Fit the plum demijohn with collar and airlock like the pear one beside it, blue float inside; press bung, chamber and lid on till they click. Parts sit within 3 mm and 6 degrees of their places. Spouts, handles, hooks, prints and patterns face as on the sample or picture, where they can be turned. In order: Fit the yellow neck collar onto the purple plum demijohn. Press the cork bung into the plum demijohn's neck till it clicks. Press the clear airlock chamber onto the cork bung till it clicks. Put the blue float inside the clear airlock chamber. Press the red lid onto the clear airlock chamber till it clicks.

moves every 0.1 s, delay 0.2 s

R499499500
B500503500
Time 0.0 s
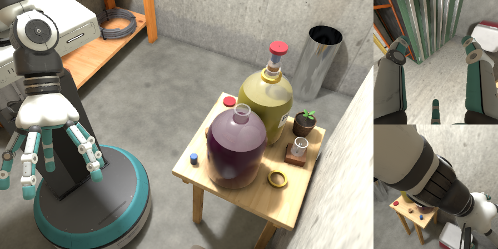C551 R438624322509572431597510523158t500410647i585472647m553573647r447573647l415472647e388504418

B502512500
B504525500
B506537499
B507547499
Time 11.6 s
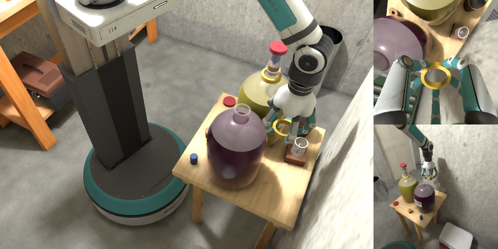C551 R565667383499600498553499416060t500463647i535489646m523531646r477532646l464489646e499545428

R454473516
R456484515501500501500
R462494513
R475503508
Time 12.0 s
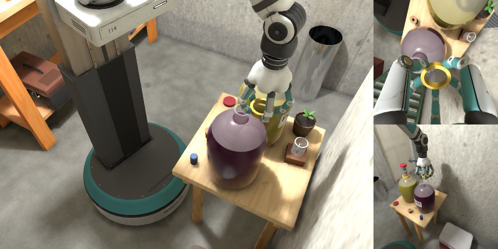C551 R547653389499600498554499416060t500463647i535489646m522531646r477531646l465488646e485527435

R486507504
R494505502
R497501501
hold
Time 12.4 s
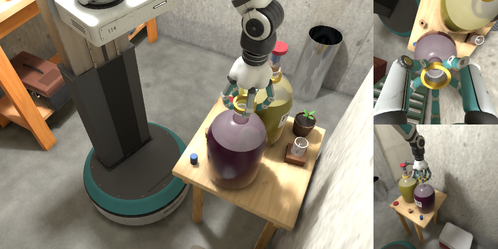C551 R538655393498600498554500416060t500463647i535489646m522531646r477531646l465488646e480522438

R498499500
hold
Ri492502498m495492498r507492497l509503497
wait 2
R498503500
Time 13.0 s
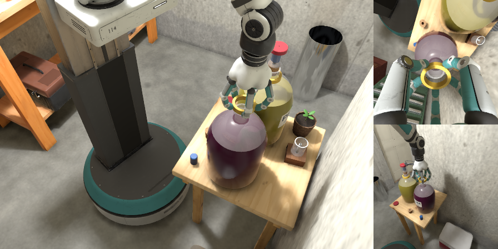C551 R538655393498600499554500416060t500463647i535489646m523530646r477531646l464488646e480522437

R497506499501500500500
R497506499
R498504500
R499504501
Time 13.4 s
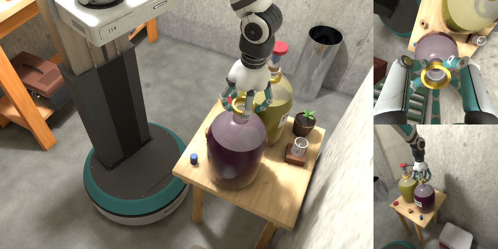C551 R538657393498600499554501416060t500463647i535489646m523530647r477531646l464488646e480522437

R499505500
R499508500
R498511500
R498514500
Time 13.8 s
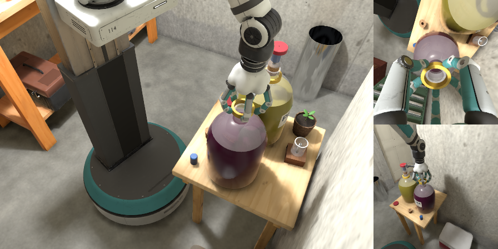C551 R538659393498600499554501416060t500463647i535489646m523530647r477531646l464488646e482523436

R499514500t500508497m493493497r505492497l509501497
R499512500
R498509500
hold
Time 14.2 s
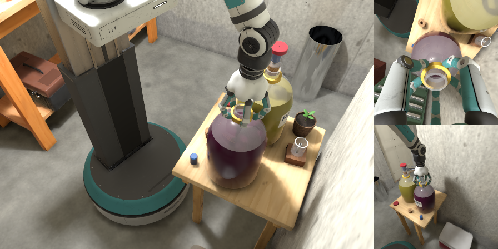C551 R538666393498600500554501416060t500463647i535489646m523530647r477531646l464488646e484526434

hold
hold
R499500500500499500500t500504499i496501499m497496499r503496499l505501499
R499500500500498500500t500500501i499500500m500499500r500499500l501500500
Rt500499500i501500500m500501500r500501500l499500500
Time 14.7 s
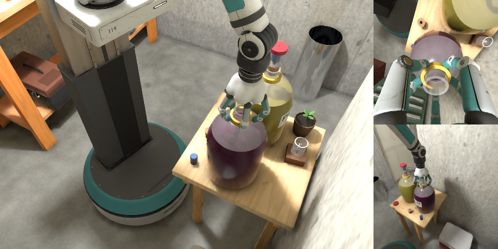C551 R538667393498600499554501416060t500463646i535489646m522531646r477531646l464488646e485527433

Ri501500500m501501500r500501500
Rt500499499i501500500r500501500l499500500
R498499500i501500500m501501500r499501500
R498493500t500497500i503499500m502503500r498503500l497499500
R499486500
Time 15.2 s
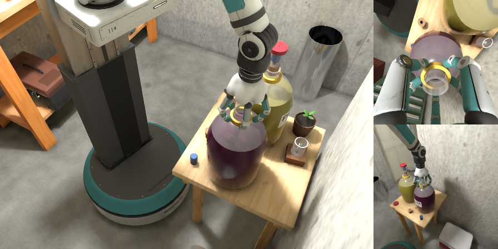C551 R538667393498600499556501417064t500461647i536488647m524532647r476533647l462488647e485528433

R499476500t500497500i503499500r499501500
R497470503r501500500
R489472514499501500500
R481480527497502500500
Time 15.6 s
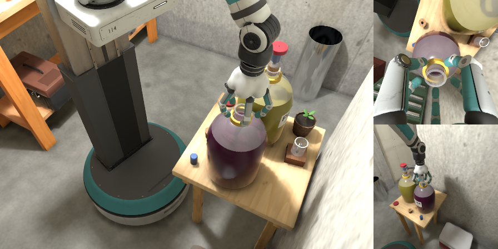C551 R538660393498600499556501417070t500458647i539488647m526535647r474535647l460487647e483525435

R475496538496502500500m499500500
R473513543496501500500
R475528540496501499500
R478536536496501499500
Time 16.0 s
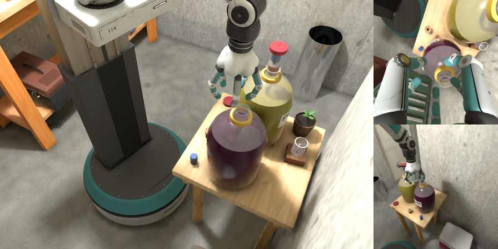C551 R530655405498600495554497416070t500457646i540487647m525535647r475535647l460487647e475517444

R482542531497501500500
R485546527498501500500
R488549521
R490549516499500499500
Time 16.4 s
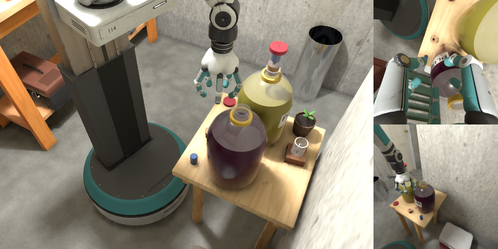C551 R522672420498599489552492415070t500457646i540487647m525535647r475535647l460487647e480518448

R493543511
R496536507
R498533504
R499533503500499500500
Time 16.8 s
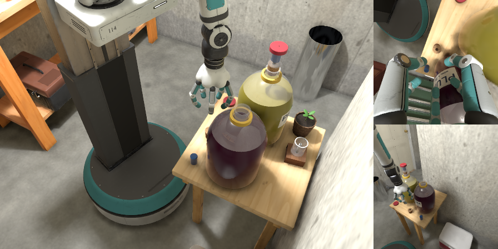C551 R519692426499599488552490415069t500457646i540487647m525535647r475535647l460487647e494530445

R499534501
R500535499500499500500
R501536498
R502537498500499500500
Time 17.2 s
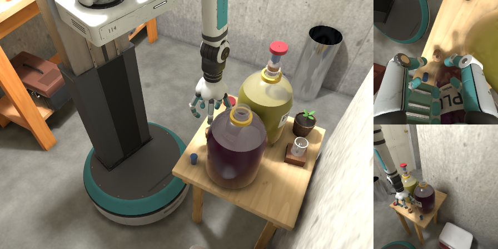C551 R519707427498599488553491416069t500457646i540487647m525535647r475535647l460487647e504542441

R501531499
R500521499
R500511500
hold
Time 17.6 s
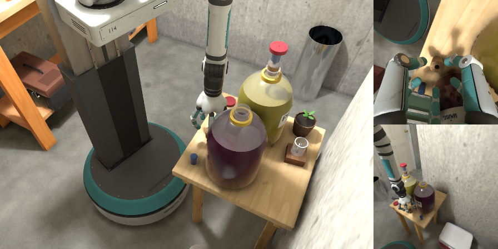C551 R520722427498599488554491416069t500457646i540487647m525535647r475535647l460487647e512557438

R499500500
hold
hold
R499503500500499499500t500502500i498500500m499498500r501498500l502501500
R500507500t500505500i495501500m497496500r503495500l505502500
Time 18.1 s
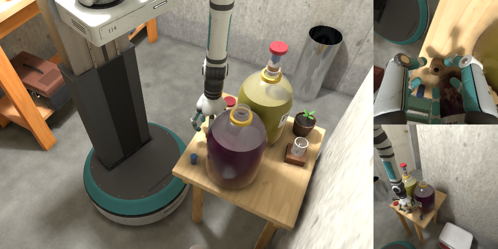C551 R520724427498599488554491416069t500457646i540487647m525535647r475535647l460487647e513560438

R500508500m497496500
R500507500t500505500i495502500m497496500r503496500l505502500
R498506500t500505500i495502500m497496500r503496500l505501500
R498506500t500505500i495502500m497496500r503496500l505501500
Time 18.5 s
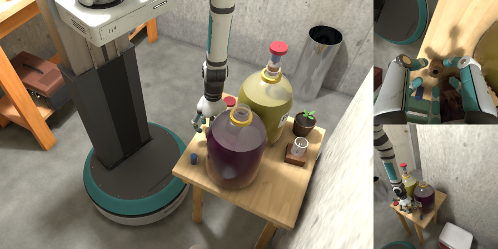C551 R521726427499599488555491417061t500461646i536488647m523532647r477531647l463488647e514562437

R499505500t500505500i495502500m497496500r503496500l505501500
R499504500t500505500i495502500m497496500r503496500l505502500
R498503500t500505500i495502500m497496500r503496500l505502500
R498502500t500505500i495501500m497495500r503496500l505502500
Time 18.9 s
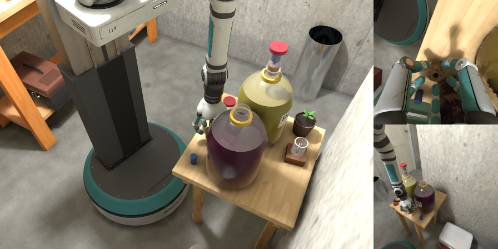C551 R521729427499599488555491417050t500468646i531490647m519527647r481527647l469490647e515565437

Rt500505500i495501500m497495500r503495500l505502500
Rt500505500i495501500m497495500r503495500l505502500
Rt500505500i495502500m497495500r503495500l506502500
Rt500501500i498501499m499499499r501498499l502500499
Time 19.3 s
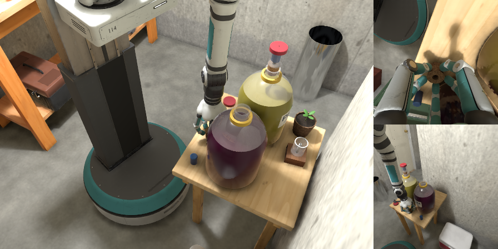C551 R521730427499599488555491417038t500474646i525492647m516522647r484522647l475492647e515566437

Rt500503498i494502497m496495497r504494497l506502497
Rt500507496i489503494m493491494r507491494l510503494
Rt500508496i488503494m493491495r508490494l511504494
hold
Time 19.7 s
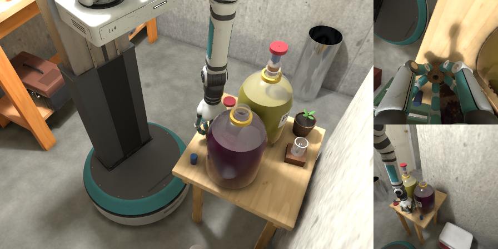C551 R521730427499599488555491417034t500475647i524493647m515520647r485521647l476492647e515566437

Rr507491495
hold
hold
R498493500
R498486501
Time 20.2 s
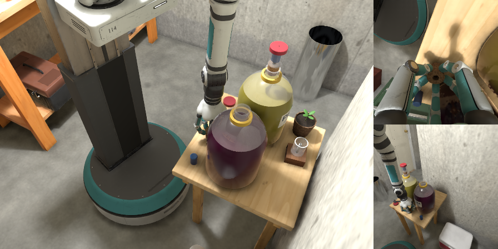C551 R521730427499599488555491417032t500476646i523493647m514519646r486520647l477493646e515566437

R497476501499501500500
R496467501499502499500
R495458501499502499500
R494452500499503499500
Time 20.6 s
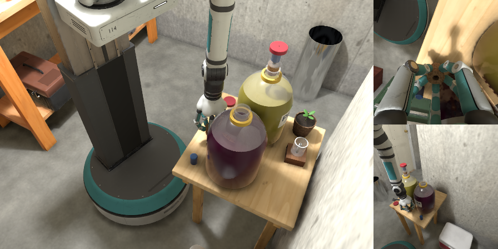C551 R520723427499599487554490417032t500476646i523493647m514519646r486520647l477493646e513561438

R495454499
R496460498499502499500
R498465496
R500467494
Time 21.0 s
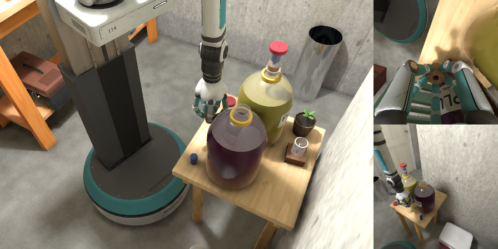C551 R519703427500599486551488415032t500476646i523493647m514519646r486520647l477493646e505543441

R501469493r506490495l510503496
R501469492
R504464489
R506458485
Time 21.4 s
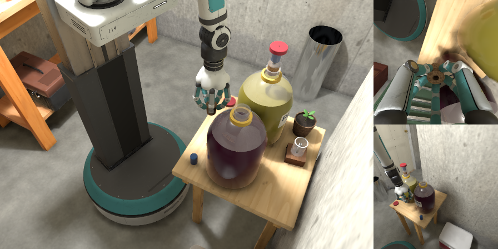C551 R520689424500599485550487415032t500476646i523493647m514519646r485520647l477492646e495531444

R509454482
R511453479501499501500
R514454476
R516456472501499501500
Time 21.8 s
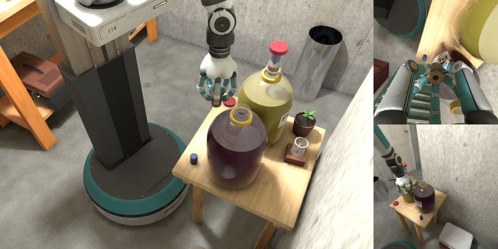C551 R523671417500599486551487415032t500476646i523493647m514519646r485520647l477492647e483520447

R517460469500498501500
R519464467500498501500
R519473467501498501500
R517482469i488502495m495492496l510505495
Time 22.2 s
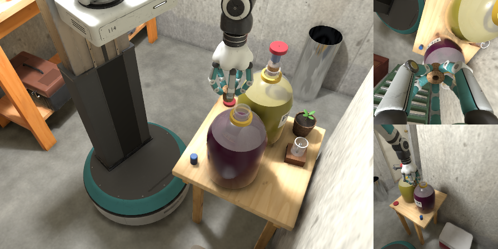C551 R530653405499599487553489416032t500476646i523493647m514519646r485520647l477492647e474515448

R513494477500499500500
R507503487
R502506494
hold
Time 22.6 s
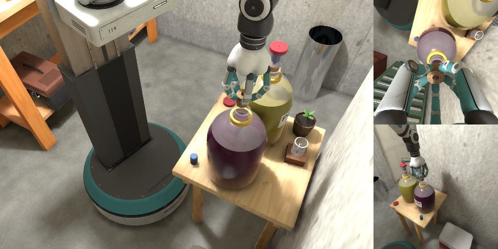C551 R537648393499599488555491417032t500476646i523492647m514519646r485520647l477493646e475517444

hold
hold
hold
hold
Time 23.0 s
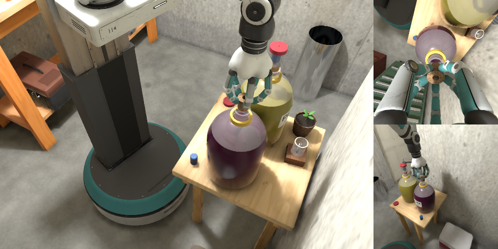C551 R538649392499599488555490417032t500476646i523492647m514519646r485520647l477493646e476518442

hold
R498503500501500500500
R498506500502500500500
R498505500502500500500l510503495
R499504500
R498505500
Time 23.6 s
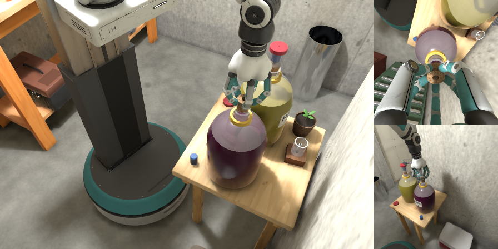C551 R538651393499599490555492417032t500476646i523492647m514519646r485520647l477493646e477518441

R498506500
R498506500
R499506500
R499506500
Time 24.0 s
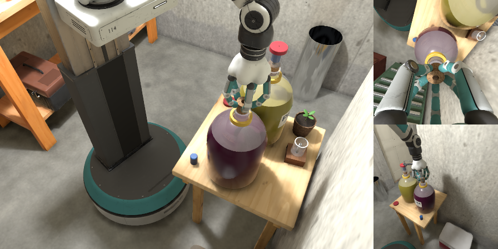C551 R538654393499599490555492417032t500476646i523492647m514519646r485520647l477493646e478520440

R499506500
R498504500
hold
hold
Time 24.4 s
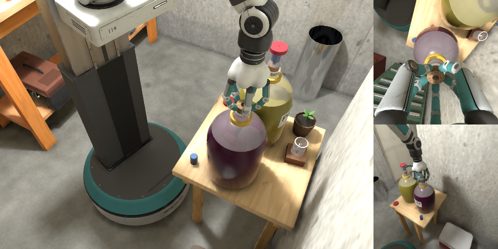C551 R538657393499599490555492417032t500476646i523492647m514519646r485520647l477493646e480521439

R498499500500499500500t500506497i491502496m495494497r504493497l508502497
R499499500500498500500t500502499i497501499m498498499r502498499l503501499
Rt500499500i501500500m501500500r500501500l499500500
Rm501500500
Rt500499500m501501500r499500500
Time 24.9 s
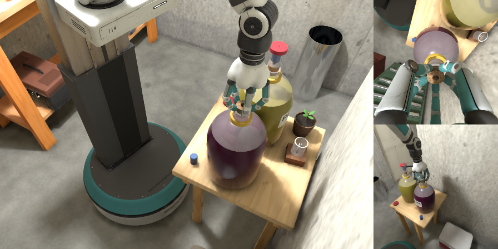C551 R538657392499599490556492417033t500475646i523492647m514519646r485520647l477492647e480521439

R498498500t500499500i501499500r499500500l499500500
R498494500t500497500i503499500m502503500r498502500l497499500
R498490500500501500500r498503500
R498488500i503499500
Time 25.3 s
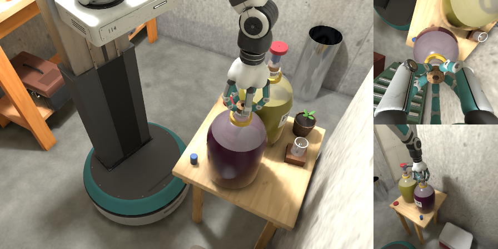C551 R538657393499599490556492418036t500474647i525492647m516521647r484521647l475492647e480521439

R499489500500501500500t500499500
R499493500m500501500l499500500
hold
hold
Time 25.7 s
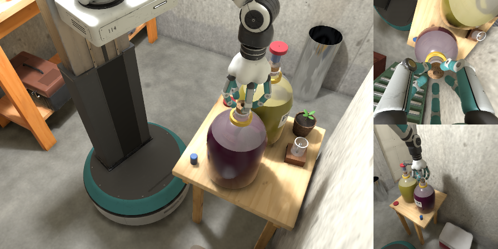C551 R538652393498599490555492417042t500471647i528491647m518523647r482524647l473491647e478519441

R498499500501500500500t500502500i497501500m498498500r502498500l502501500
R498499500502500499500t500505500i494502500m496496500r504495500l505502500
R498500499503500499500t500508500i491503500m495493500r506493500l509503500
R499500499503500500500t500510500i494502500m496494500r504495500
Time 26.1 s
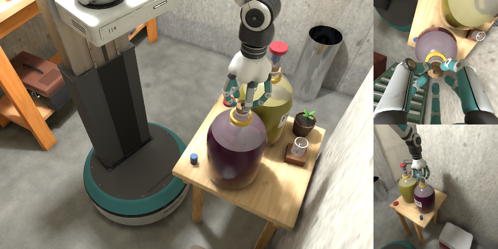C551 R538652393498600491555493417040t500472647i527491647m517523647r483523647l473492647e478519441

R499500500503500500500t500505500i494502499m497495500r504495499l506502500
R498499500503500499500t500501500i497501499m499498499r501498499l502500499
R498499500502500499500t500506497i489504495m493491495r507490495l510503495
R498499500502500499500t500502500i499501500m499498500r501499500l502500500
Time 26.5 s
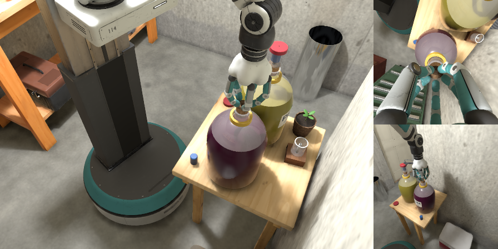C551 R538652393499600495555497416024t500481647i519494647m512516647r488517647l481494647e478520439

R499500500503500500500t500502499i498501499m499498499r501498499l502501499
R499501499503500500500t500507497i490503495m494492495r506492495l510503495
R499503499t500501500i499500500m499500500r500499500l501500500
R498506500t500504498i494502497m496495497r504495497l506502497
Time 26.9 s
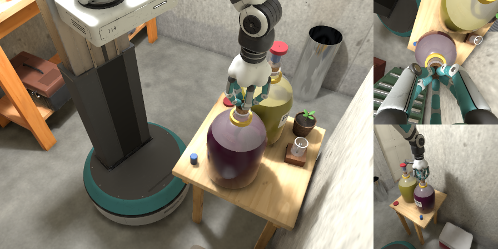C551 R538652393500600499555499416015t500484645i515495645m509512645r491513645l486495645e478520438

R498507501t500496502i505499503m503504503r497504503l495499503
R498508501
R498511500t500495504
R498514500t500494504m503504503r497504503l495498503
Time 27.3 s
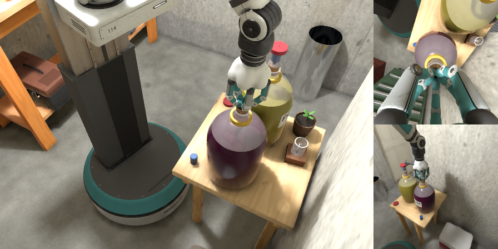C551 R538654392500600500555500416009t500487644i512496644m507510644r493510644l489496644e479521437

R498515500t500493504i506498503m503505503r497505503l494498503
Rt500492505i507498504m504505504r496505504l493498504
R498510500t500491505m505506504r495506504l492497504
R498505500t500490505i508497504
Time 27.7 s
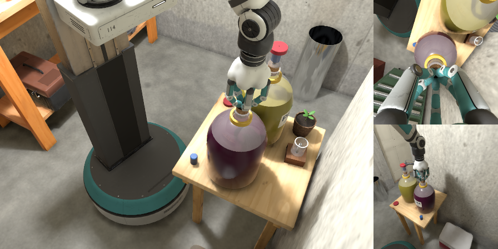C551 R538654393500600500555499416009t500488644i512496644m507510644r493510644l488496644e479522437

R498500500t500489505i509497504m505507504r495507504l491497504
R498495500t500489505i509498504m505507504r495507504
R497491501l494498503
R497488501t500499501i499500500m500501500r500500501l501500500
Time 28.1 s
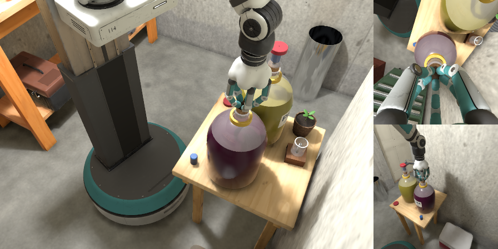C551 R538653392500600500555500416020t500482647i517494647m511514647r489514647l482494647e479521437

R498490501t500505497i496501498m498497498r502497498l504501498
Rt500506497i495501498m497497498r503496498
Rt500505498m498497499l503501499
hold
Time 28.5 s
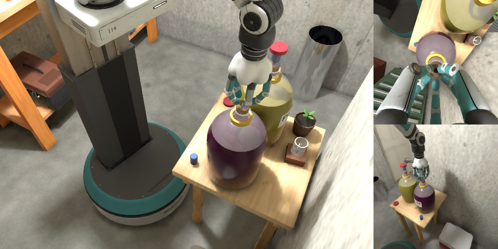C551 R538650393500600500555500416023t500480648i518494648m511516648r488515648l482494647e477519439

hold
hold
R504497499500501501500t500499500i501500500m501501500r500501500l499500500
R512495498500501502500t500495500i504499500m503504500r497504500l496499500
R523494498500502503500t500492500i508498500m505507500r495507500l492498500
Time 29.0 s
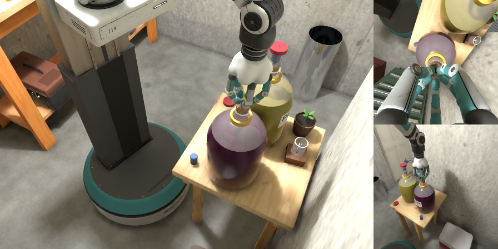C551 R538650392500600500555500416017t500483647i516495647m510513647r490514647l484494647e477519439

R532496497501503504500t500490500i510497500m506508500r494509500l490497500
R542504498501504504500t500489500i511496500m507509500r493509500l489496500
R547514499501504504500t500489500i511496500m507510500r493509500l489496500
R546524502501505503500t500489500i511496500m507510500r493509500l489496500
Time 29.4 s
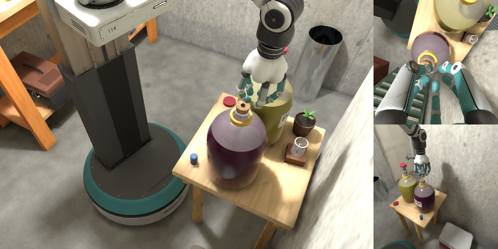C551 R547648391495600500552503415032t500476647i522493647m514519647r486519647l477493647e483524437

R543531503501505501500r495507500
R539536505500505500500
R536539506500505500500
R534542507500505499500i501500500l499500500
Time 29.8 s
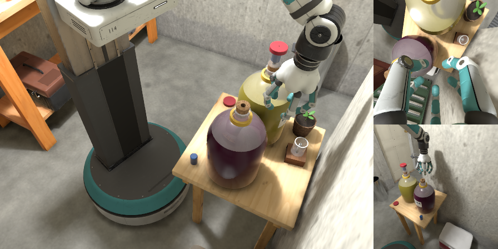C551 R568658392490599503546507411058t500462647i535488647m522530647r478530647l465488647e499540433

R531544508500505497500
R528545509499504496500
R525546510499504495500
R522547512498504495500
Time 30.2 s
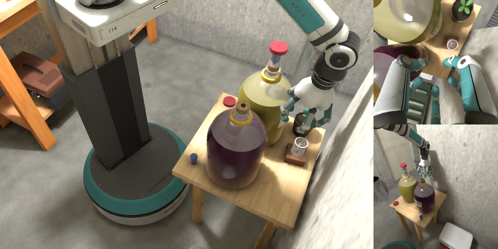C551 R583676394490599504539507408062t500461647i537488647m523532647r477532647l463488647e510561432

R519547513498503494500
R514543511498502494500
R508537508498502495500
R503526504
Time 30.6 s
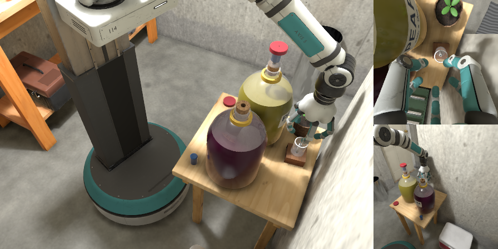C551 R594696399496600502534503406062t500461647i537488647m523532647r477532647l463488647e517579433

R501517502500500498500
R500507501
hold
hold
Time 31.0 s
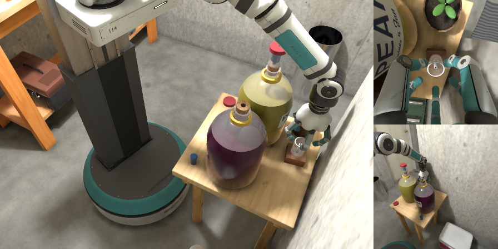C551 R597709401500600501533500405062t500461647i537488647m523532647r477532647l463488647e518589434

R498499500
hold
hold
R498507500t500504500i497501500m498497500r502497500l504501500
R498516500t500506500i495502500m497496500r503496500l505502500
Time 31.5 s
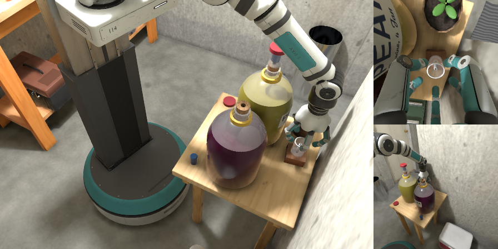C551 R597710402501600501533500406062t500461647i537488647m523532647r477532647l463488647e518589434

R498518500t500506500m497496500r503496500l505502500
R499514500t500506500i495502500m497496500r503496500l505502500
R499510500t500506500i495501500m497496500r503496500l505502500
R498508500t500506500i495501500m497496500r503496500l505502500
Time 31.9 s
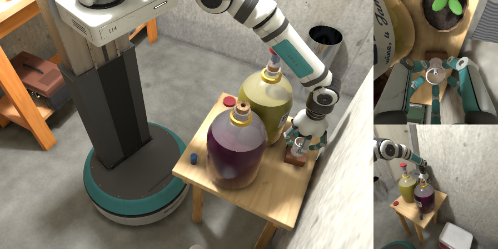C551 R597716402501600501533500406052t500467647i532490647m520528647r480528647l468490647e518595434

Rt500506500i495501500m497496500r503496500l505502500
Rt500501500i495502500m497496500r503496500l505502500
Rt500502499i499501499m499498499r501498499l502500499
Rt500507497i493503496m495493496r505493496l508502496
